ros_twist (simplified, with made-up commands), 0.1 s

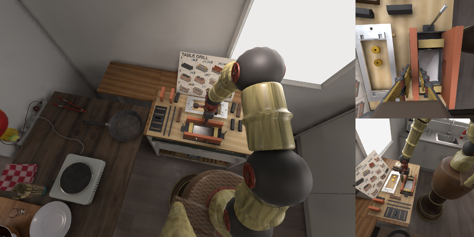R 484 196 88, -1 -1 -100, -99 -17 1, 23. Base. Camera 34 216 1048, 38 15 -91, 36 -93 0

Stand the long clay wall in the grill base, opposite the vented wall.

twist: {linear: {x: 0.000, y: 0.000, z: 0.000}, angular: {x: 0.00, y: 0.00, z: 0.00}}
gripper: {position: 0.033}
cmd_vel: {linear: {x: 0.000, y: 0.000}, angular: {z: 0.00}}
